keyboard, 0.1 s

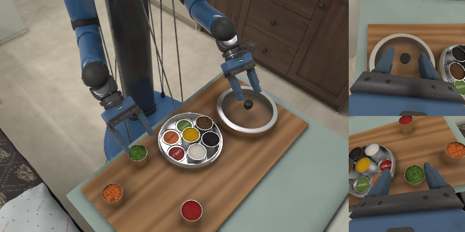R -98 736 468, 53 61 -59, -74 1 -67, 78. L 252 725 645, 39 61 -69, -87 0 -50, 58. Camera 1613, 1 80 60, 100 -1 0

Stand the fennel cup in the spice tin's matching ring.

R> a5 f1 s2 e1
